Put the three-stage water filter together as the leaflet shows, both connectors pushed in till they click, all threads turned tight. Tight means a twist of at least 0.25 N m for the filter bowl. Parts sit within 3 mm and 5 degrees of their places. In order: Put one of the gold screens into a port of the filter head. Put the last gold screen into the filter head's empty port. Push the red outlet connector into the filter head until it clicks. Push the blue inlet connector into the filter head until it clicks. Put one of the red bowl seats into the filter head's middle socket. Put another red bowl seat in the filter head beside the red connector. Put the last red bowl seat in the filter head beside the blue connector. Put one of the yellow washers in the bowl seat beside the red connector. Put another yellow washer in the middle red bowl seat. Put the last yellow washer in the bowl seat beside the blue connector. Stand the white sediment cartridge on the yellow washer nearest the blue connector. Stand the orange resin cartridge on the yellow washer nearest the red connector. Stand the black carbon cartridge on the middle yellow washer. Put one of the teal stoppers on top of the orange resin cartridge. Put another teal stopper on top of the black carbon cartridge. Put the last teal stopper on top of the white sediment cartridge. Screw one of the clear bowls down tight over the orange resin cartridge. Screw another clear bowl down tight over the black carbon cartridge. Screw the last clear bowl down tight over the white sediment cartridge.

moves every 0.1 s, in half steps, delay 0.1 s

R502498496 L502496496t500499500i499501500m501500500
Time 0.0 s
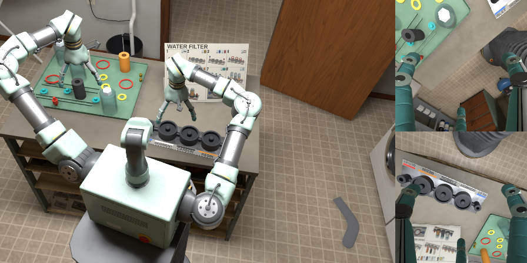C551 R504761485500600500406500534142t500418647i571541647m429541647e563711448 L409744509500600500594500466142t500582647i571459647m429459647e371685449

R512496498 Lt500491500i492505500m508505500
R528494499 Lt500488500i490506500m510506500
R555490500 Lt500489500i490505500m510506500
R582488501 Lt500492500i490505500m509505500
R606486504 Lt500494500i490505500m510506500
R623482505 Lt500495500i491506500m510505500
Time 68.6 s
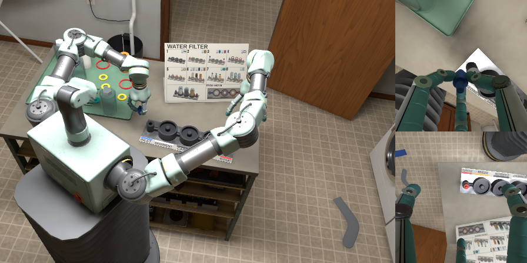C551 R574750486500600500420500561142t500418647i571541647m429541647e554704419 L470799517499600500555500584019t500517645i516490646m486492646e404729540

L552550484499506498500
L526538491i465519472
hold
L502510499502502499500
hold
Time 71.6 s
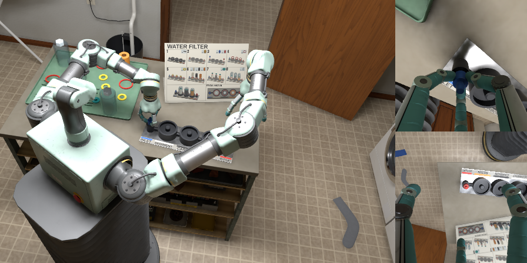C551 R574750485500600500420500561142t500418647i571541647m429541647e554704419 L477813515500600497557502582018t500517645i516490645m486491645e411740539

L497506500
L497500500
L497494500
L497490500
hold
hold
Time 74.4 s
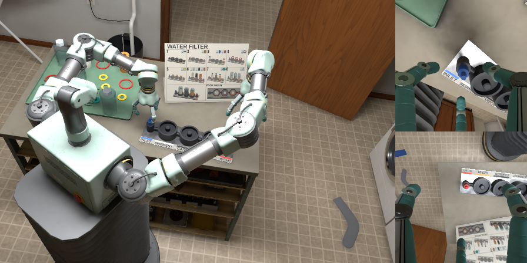C551 R574750486500600500420500561142t500418647i571541647m429541647e554704419 L473800517500600497557503582083t500550647i543475647m457475647e408732540

L389426561496500501500
L383430563
L381432564496500501500
L380442566
L377460568496502501500e378476478
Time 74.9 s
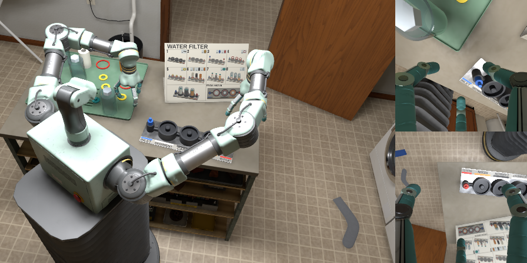C551 R574750486500600500420500561142t500418647i571541647m429541647e554704419 L449785531500600494557505582083t500550647i543475647m457475647e379722539

L373476569e383490474
L369488572
L369492572497500503500
L368494573
L369494572497500503500
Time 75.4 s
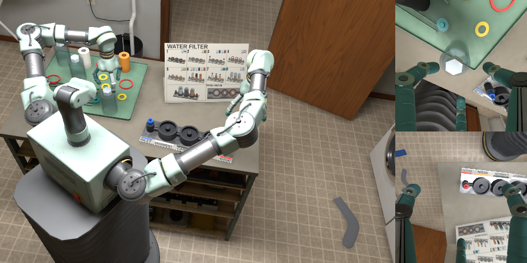C551 R574750486500600500420500561142t500418647i571541647m429541647e554704419 L424782545500600492558507581083t500550647i543475647m457475647e355722533

L368496570496500501500
L369496572
L368496570496502501500
L369496572
L371494571
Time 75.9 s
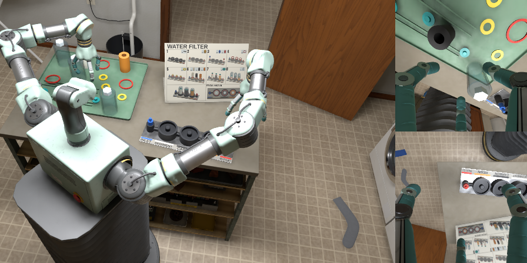C551 R574750486500600500420500561142t500418647i571541647m429541647e554704419 L401782558500599489558509581083t500550647i543475647m457475647e342725527

L371494571498502501500
L371494571497502503500
L369494572e493494495
L369496572497500503500e503490500
L373502569e512488508
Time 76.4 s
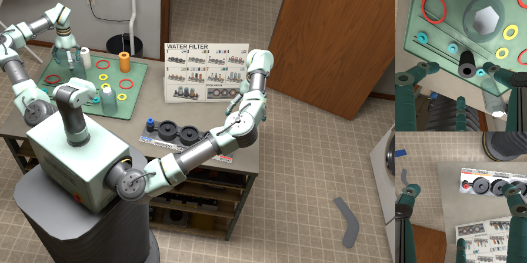C551 R574750486500600500420500561142t500418647i571541647m429541647e554704419 L375781573499599486559511580083t500550647i543475647m457475647e335727522

L376516567498502501500e522494513
L390544559500502503500e528512521
L410580548500502503500e531532524
L433610536
L447628527
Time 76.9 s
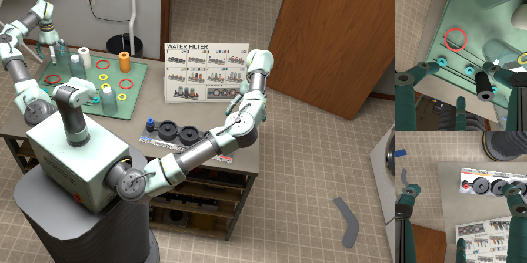C551 R574750486500600500420500561142t500418647i571541647m429541647e554704419 L352792586499599484559513580083t500550647i543475647m457475647e339730525

L457628521
L466618516501500502500
L475600511
L485576505
L493550501
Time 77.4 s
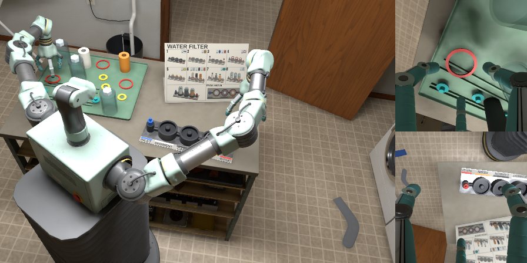C551 R574750486500600500420500561142t500418647i571541647m429541647e554704419 L345813590498599484559514579083t500550647i543475647m457475647e345738529

hold
L497508497
hold
hold
hold
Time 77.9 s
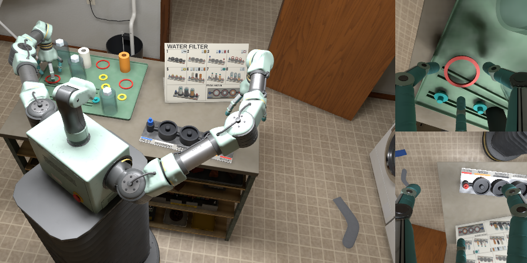C551 R574750486500600500420500561142t500418647i571541647m429541647e554704419 L344819590498599484559514579083t500550647i543475647m457475647e347742531

hold
hold
L503494495
L505494493
L503494492
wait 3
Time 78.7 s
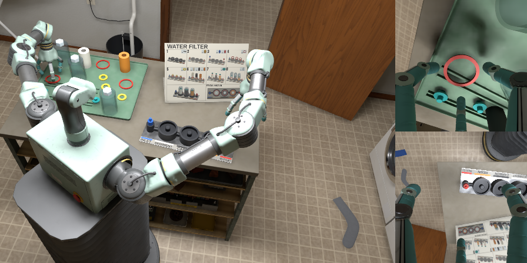C551 R574750486500600500420500561142t500418647i571541647m429541647e554704419 L345818590498599484559514579083t500550647i543475647m457475647e346742530

L502514496
L502528496
L502528496
hold
hold
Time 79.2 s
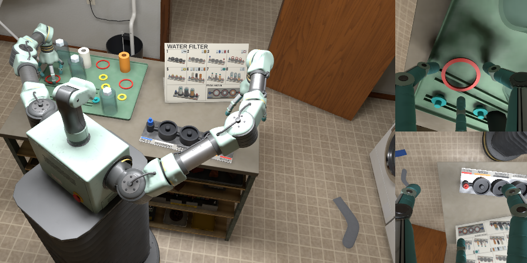C551 R574750486500600500420500561142t500418647i571541647m429541647e554704419 L345822590498599484559514579083t500550647i543475647m457475647e347744531

L500498494
hold
hold
Lt500496500i496502500m504502500
Lt500495500
Lt500495500i496503500m504503500
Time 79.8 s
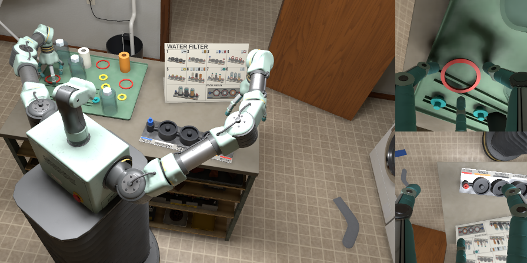C551 R574750486500600500420500561142t500418647i571541647m429541647e554704419 L345823590498599484559514579082t500549647i542475647m457475647e347744531

Lt500495500i496503500m504503500
Lt500495500i496503500m504503500
Lt500495500i496502500m504502500
Lt500495500i496502500m504502500
Lt500495500i496502500m505502500
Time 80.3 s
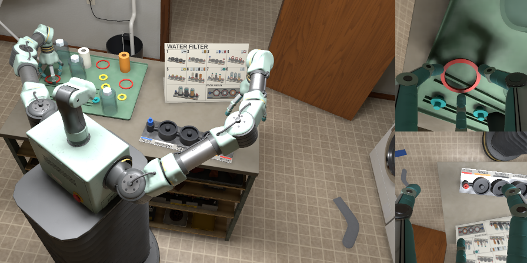C551 R574750486500600500420500561142t500418647i571541647m429541647e554704419 L345823590498599484559514579065t500540647i536480647m464480647e347744531

Lt500495500i496502500m504502500
Lt500494500i496502500m504503500
Lt500494500i499501500m504503500
Lt500494500i500500499m501500500
Lt500496499i495502499m504502499
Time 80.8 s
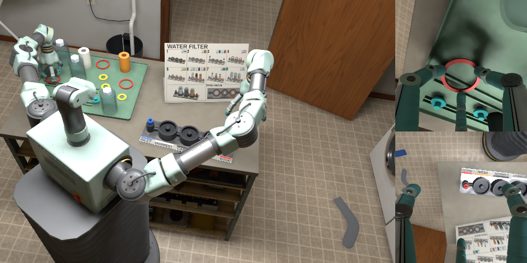C551 R574750486500600500420500561142t500418647i571541647m429541647e554704419 L345823590498599484559514579056t500534647i533481647m468481647e347744531

Lt500494497i491505497m509505497
Lt500491497i487508497m513508496
L500494494t500491497
L502488496
L502472496
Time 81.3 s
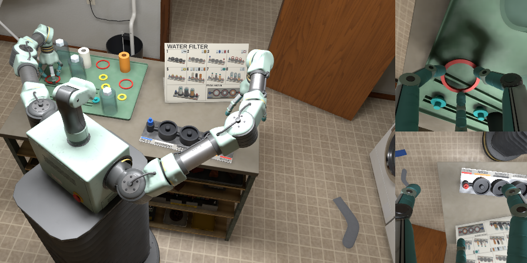C551 R574750486500600500420500561142t500418647i571541647m429541647e554704419 L345823590498599484559514579056t500533647i533481647m467481647e347744531

L503452495
L509424492
L517400489
L527378485
L534362481
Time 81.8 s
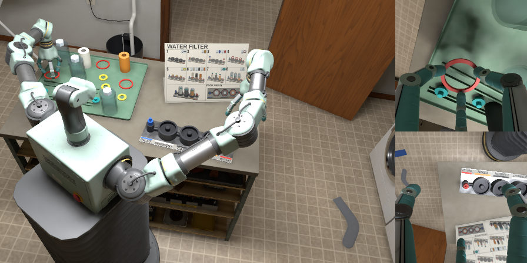C551 R574750486500600500420500561142t500418647i571541647m429541647e554704419 L346811589498599485559514579056t500533647i533481647m467481647e343737528

L543356479
L551358477
L573380469
L597406459
L619440448497500500500
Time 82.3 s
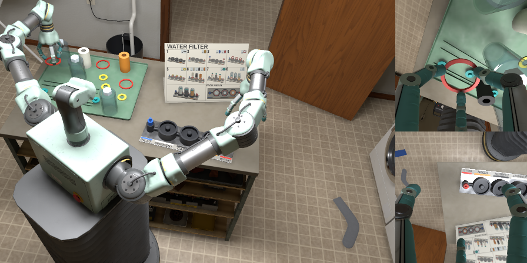C551 R574750486500600500420500561142t500418647i571541647m429541647e554704419 L355787586498599485559513580056t500533647i533481647m467481647e340728526

L634466444
L639482442
L639490442
L629494445
L614494452e542488522
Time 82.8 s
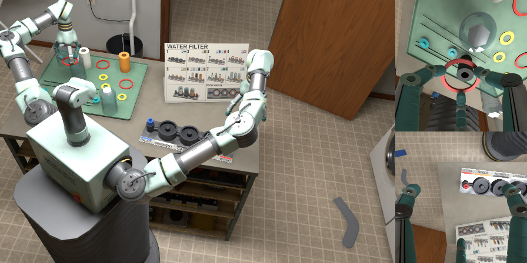C551 R574750486500600500420500561142t500418647i571541647m429541647e554704419 L383780576497599484559514579056t500533647i533481647m467481647e343725527

L590494460
L565494471
L538496480
hold
hold
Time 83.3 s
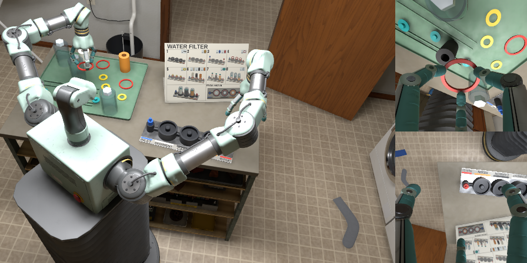C551 R574750486500600500420500561142t500418647i571541647m429541647e554704419 L398779570498599484559514579056t500533647i533481647m467481647e348723530

hold
hold
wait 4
B499501498
B497502490
B493505479
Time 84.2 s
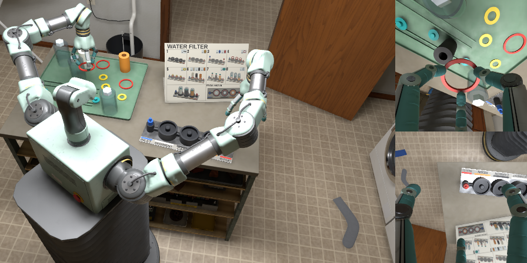C551 R574750486500600500420500561142t500418647i571541647m429541647e554704419 L398779570498599484559514579056t500533647i533481647m467481647e348723530

L499496496 B490508468
B486511459
B483513449
B480515440
B479517433
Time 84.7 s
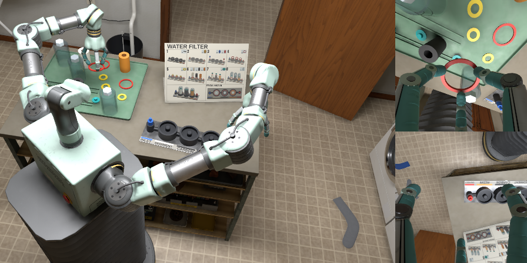C551 R575750465500600500429500570142t500418647i571541647m429541647e547704400 L412779570496599484569514571056t500533647i533481647m467481647e356724537

B477519428
B475520423
B474521419
B474522418
B474522419
